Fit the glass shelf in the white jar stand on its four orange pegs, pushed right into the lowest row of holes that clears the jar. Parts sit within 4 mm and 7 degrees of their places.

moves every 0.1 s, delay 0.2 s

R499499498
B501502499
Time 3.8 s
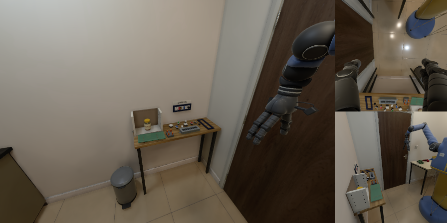C524 R607569347500600499403500474152t500408677i515590678m485590678e652462247

B504507497
R498498499 B508514493
B512521489
B516527486
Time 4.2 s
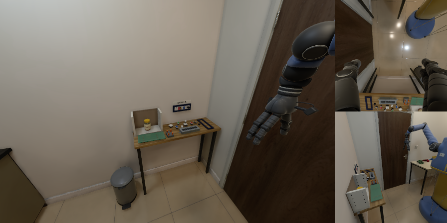C524 R606570347499600499403499474152t500408677i515590678m485590678e651462248

B520533483
B524539480
B527545477
B529549475
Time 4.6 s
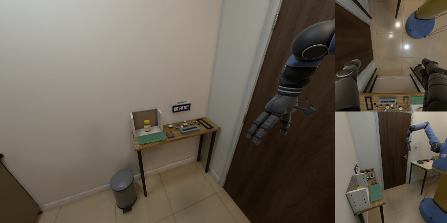C524 R606569347500600499403499474152t500408677i515590678m485590678e651462248

B532553473
B534556472
B535559470
B537560469
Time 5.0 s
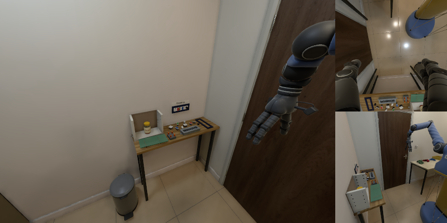C524 R607569347500600499403499474152t500408677i515590678m485590678e652462248

B538561469
B537561469
B537561469
B536559470
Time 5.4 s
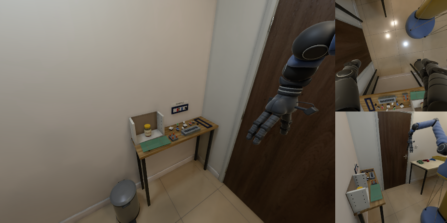C524 R607569347500600499403499474152t500408677i515590678m485590678e652462248

B534556471
B532554472
B530549475
B527545477
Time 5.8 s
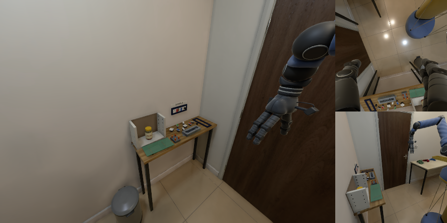C524 R607569347500600499403499474152t500408677i515590678m485590678e653462247

B524540480
B521534483
B517528485
B513522489
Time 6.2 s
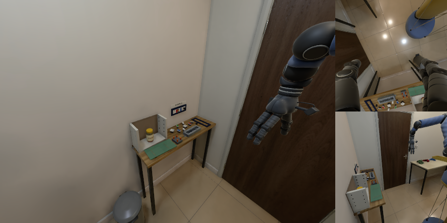C524 R607569347500600499403499474152t500408677i515590678m485590678e653462247

B509515493
B504508496
hold
hold
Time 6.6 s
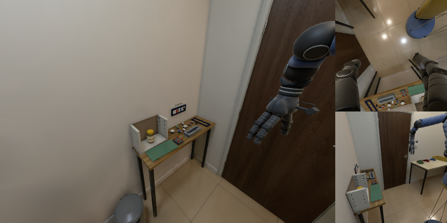C524 R608569347500600499403500474152t500408677i515590678m485590678e653462247

hold
hold
hold
R495505503500503504500t500508500i500492500m500492500
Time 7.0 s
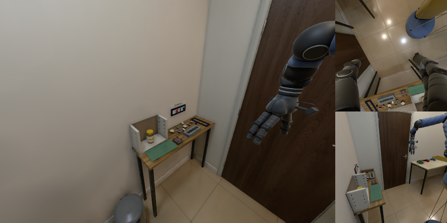C524 R607570347500600499403499474152t500408677i515590678m485590678e652462248

R492514508501507509500t500512500i500488500m500488500
R488526515501512514500t500511500i500489500m500489500
R484535521501515519500t500509499i500490499m500490499e542559511
R480541525501518522500t500507499i500489499m500489499e533549504
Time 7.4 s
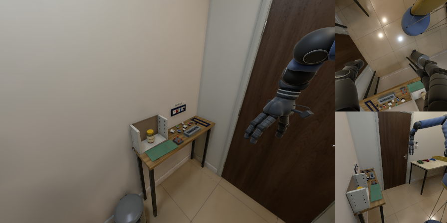C524 R604576351488599501402488484137t500419677i515579679m485579679e661473251

R477543526502520524500t500506500i500489500m500489500e524539497
R475542524502520524500t500506500i500488500m500488500e522537494
R476542523502519525500t500507500i500488500m500488500e526550495
R478543525503520525500t500508500i500488500m500488500e528561495
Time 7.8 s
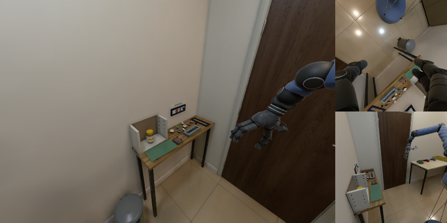C524 R593595363457590509411456510116t500427677i515566678m485566678e672491252

R478545526503521525500t500508500i500488500m500488500e524560498
R477546526503521525500t500509500i500488500m500488500e518552503
R475546526503521525500t500509500i500488500m500488500
R475546526502521525500t500509500i500488500m500488500
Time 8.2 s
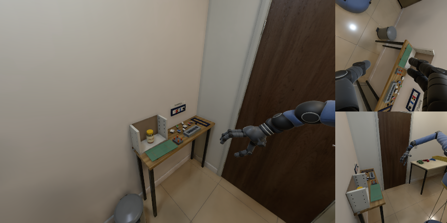C524 R583614375433569527439428532091t500437677i515551678m485551678e682515254

R476546526502522525500t500509500i500488500m500488500
R476546526503522525500t500510500i500488500m500488500
R476545525503522525500t500512500i500488500m500488500
R476542525501521523500t500512500i500488500m500488500
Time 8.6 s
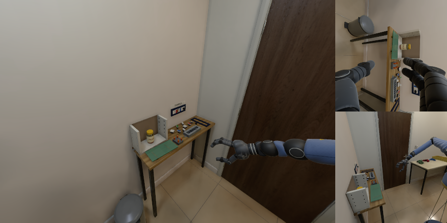C524 R572634388424541551481412543065t500449677i515537678m485537678e686536265

R476537525500520521500t500512500i500488500m500488500
R473528531497521518500t500512500i500495500m500495500
R467517542492523516500t500512500i500495500m500495500
R462508550489523514500t500512500i500496500m500496500
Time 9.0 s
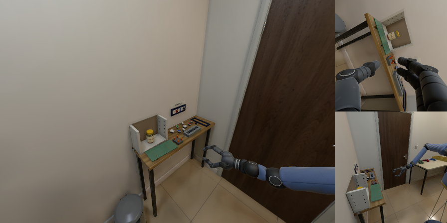C524 R561650401433520572521413544038t500463677i515524678m485524678e683561285

R460503552486523512500t500505500i500499500m500499500
R461500553485523511500t500506498i500493498m500493498
R461498554485523511500t500504500i500499500m500499500
R461498554485523511500t500505499i500496499m500496499e462535552
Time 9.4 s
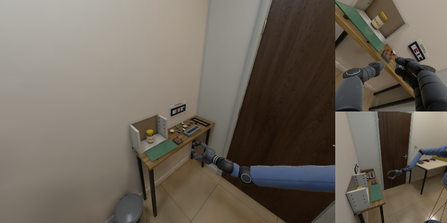C524 R546653424455524586552429548024t500474676i515520678m485521678e673582304

R461498554485523511500t500511497i500492498m500492498e456530555
R463498552485521511500t500501500i500499500m500499500e453526553
R466498548486520510500t500499501i500504501m500504501e453523548
R474497538489516507500e457519539
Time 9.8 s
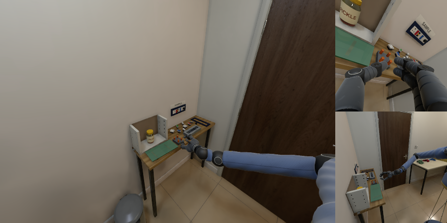C524 R530654447477537590577451540009t500482674i515514676m485514676e655596327

R482496526492512505500e468518525
R491496514495507503500e479517512
R497497505
hold
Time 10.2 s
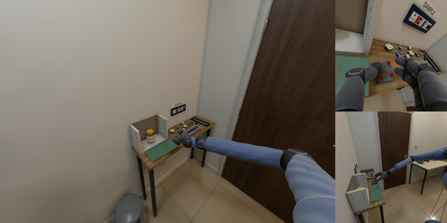C524 R523654460489547588587462531018t500479676i515520678m485520678e642604338

hold
hold
hold
R498497499
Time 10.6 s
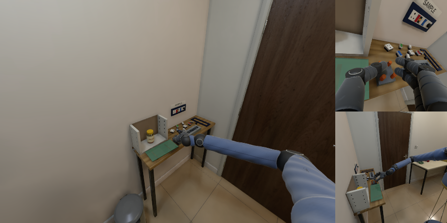C524 R523654460490547588587462531019t500479676i515520678m485520678e641605339

hold
hold
hold
R499505497
R499513496
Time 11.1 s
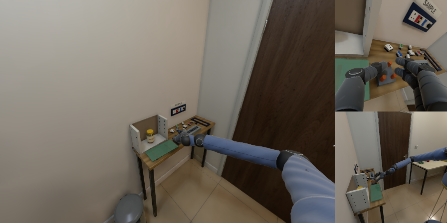C524 R522654460490547588587462531019t500479676i515520678m485520678e641605339

R499519496
R500520497
R500518498
R500514498e500502499
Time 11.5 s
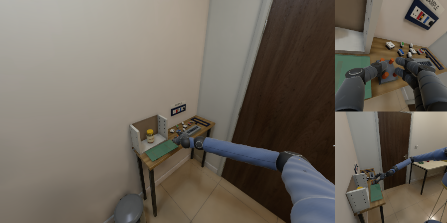C524 R522661459490547587587462531019t500479676i515520678m485520678e640608338

R499510498
R499507499
R499504499
hold
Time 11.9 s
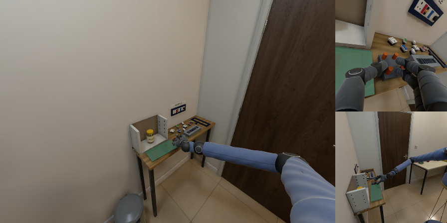C524 R522667459490547588587462531019t500479676i515520678m485520678e639609338

hold
R500499499t500503500i500496500m500496500
R500500499t500504500
Ri500495500m500495500
Rt500504500i500495500m500495500
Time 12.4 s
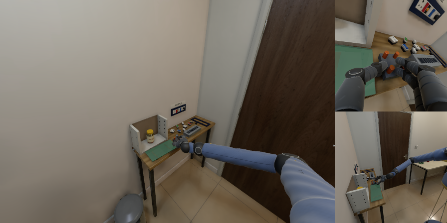C524 R522668459490547588587462531016t500480676i515519678m485519678e639609338

Rt500504500i500495500m500495500
Rt500504500i500495500m500495500
Rt500499500i500495500m500500499
R499497499i500495500m500500499
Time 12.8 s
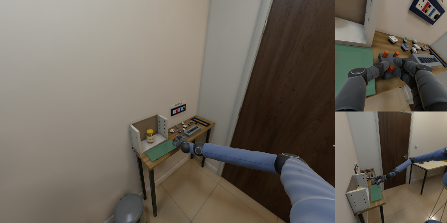C524 R522668459490547588587462531007t500484677i515513678m485515679e639609338

R499488499t500505498i500498499m500495498
R500476498500499499500t500515494i500492496m500488496
R502465496503497492500t500523490i500487493m500482493e507484502
R501461493507494483500t500523489i500486493m500478491e506478505
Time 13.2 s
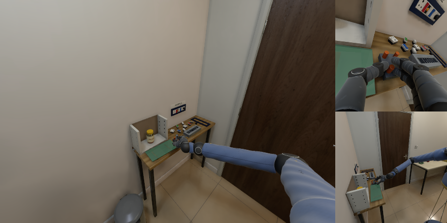C524 R522665459490547588587462531004t500484676i515508677m485514678e640608338

R493469494509493477500t500520490m500476490e498481511
R484482495510492475500m500475489e490484517
R479490497510491475500i500492496e483484522
R478492497511491474500e479481525
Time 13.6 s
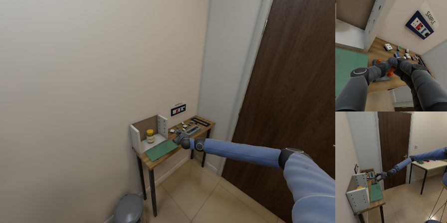C524 R521652457493541591571438533000t500489675i515500674m485516679e640600343

R478491496511492474500e475478528
R479491496511492474500e472477529
R479491497511492474500e470476528
R479492497511492474500e468479526
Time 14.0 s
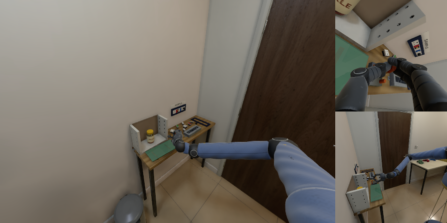C524 R512648456494529595538412529000t500489675i515500674m485516679e630590354

R478492496511492474500e466481525
R479491496511492474500e467480523
R479491497511492474500e473492516
R479491497511492474500m500474488e481502509
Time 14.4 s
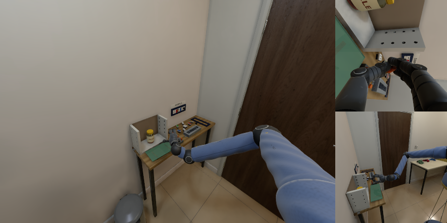C524 R503645456490517598498402517000t500489675i515500674m485516679e616580365

R480491496511492474500e487507505
R479491498511492475500e491507503
R476493506509493478500
R472494517507494483500
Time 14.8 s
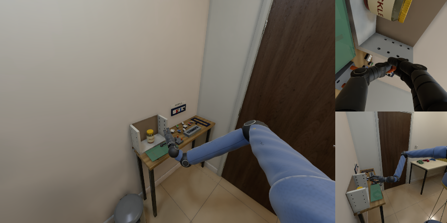C524 R495642455482508598459409500000t500489675i515500674m485516679e610581369

R468496531504497490500e478496510
R467499541e476500509
R471500538e479504507
R478499530e482505506
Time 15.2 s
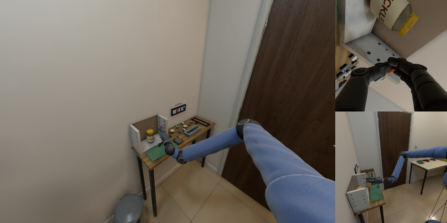C524 R482640466477503597441420489000t500489675i515500674m485516679e599580373

R485498522t500518491m500473488
R489498514
R495499506
hold
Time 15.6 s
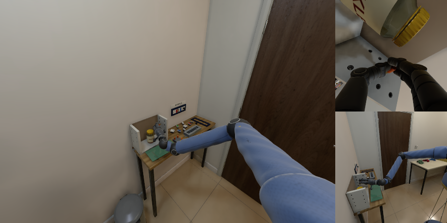C524 R474641478477504597441420489000t500489675i515500673m485516679e593582375

hold
R499498499500499500500
R499498499
hold
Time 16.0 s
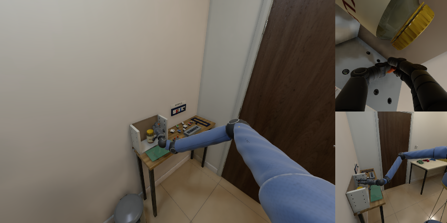C524 R473641479477504597441420489000t500489675i515500673m485516679e593582375

hold
hold
hold
R500498498
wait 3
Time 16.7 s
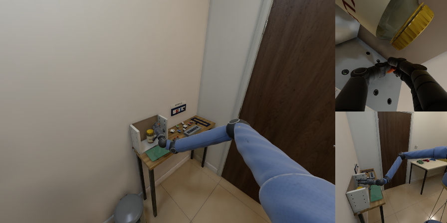C524 R473641479476504597441420489000t500489675i515500673m485516679e594582375

R496498505500501499500
R493497511t500517492m500473487
R492497513501502499500e489502502
R494498511e489502503
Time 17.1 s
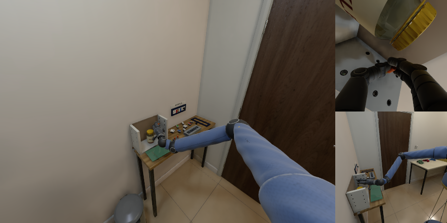C524 R472641482477504597441420489000t500489675i515500673m485516679e592582375

R497498507500501499500
R501497504
R501496501
R500497501
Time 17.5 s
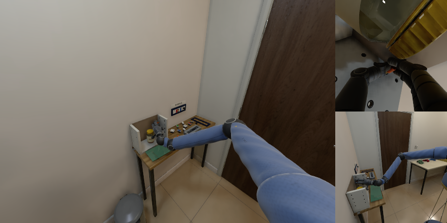C524 R471640486479504598440421490000t500489675i515500673m485515679e589582376

R499498502
R498500501
R499500500
R501500498
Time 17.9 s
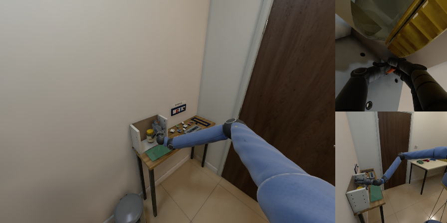C524 R471640487479504598440421490000t500489675i515500673m485515679e589582376

R502499499
R503498500m500472486
R503498501
R503498502
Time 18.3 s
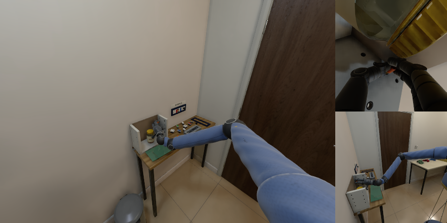C524 R471640487478504598440421490000t500489675i515500673m485516679e590582376

R503498502
hold
hold
hold
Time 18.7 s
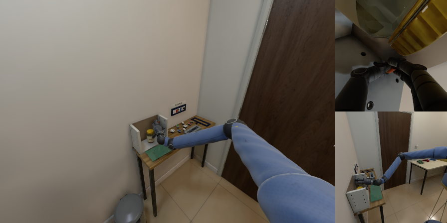C524 R472640487478504598440421490000t500489675i515500673m485515679e590582376

R504498503
R506498504
R506498505
R506498505
R507498505
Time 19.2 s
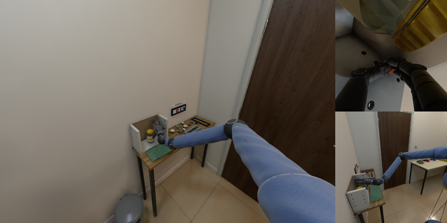C524 R473640489478504598439421490000t500489675i515500673m485515679e591582376

R507498505
Re500500500
hold
hold
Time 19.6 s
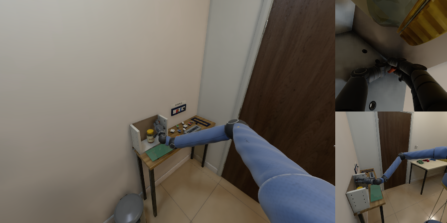C524 R474640490478504597440421490000t500490675i515500673m485516679e592582376

Rt500516493m500471485
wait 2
R502498501t500508497i500496498m500484494
R500498499t500499500i500499500m500499500
R499497499t500498500i500501500m500501500
R499497499t500497500i500503500m500502500
